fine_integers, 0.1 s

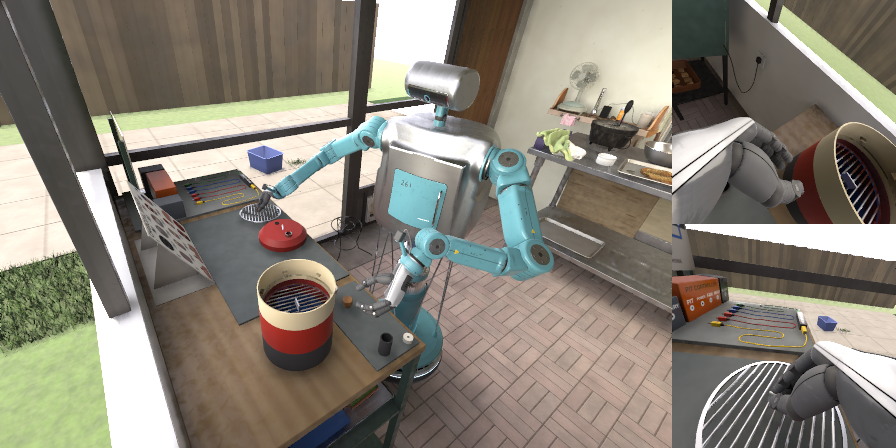R 298 -664 51, 44 -31 -84, -57 -82 0, 0, tips 15 39 124, 20 53 125, 5 52 126. L 599 98 222, 33 -80 -50, -65 -58 49, 28, tips 15 -26 124, 21 -68 126, 5 -68 125. Base. Camera 1130 401 832, -67 -50 -55, -62 78 5
29836,-66367,5082,27275,-8611,8038,0,1541,3851,12393,2014,5254,12460,453,5204,12563,59862,9765,22187,21167,-6220,7961,2761,1538,-2552,12437,2086,-6829,12563,451,-6797,12484,0,0,0

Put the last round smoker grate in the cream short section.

31372,-64986,9234,27860,-7380,8216,0,1659,5459,11812,1993,4398,12089,453,4505,12159,59836,9798,22172,21165,-6219,7963,2798,1540,-2541,12502,2070,-6871,12563,455,-6761,12485,-2,2,0
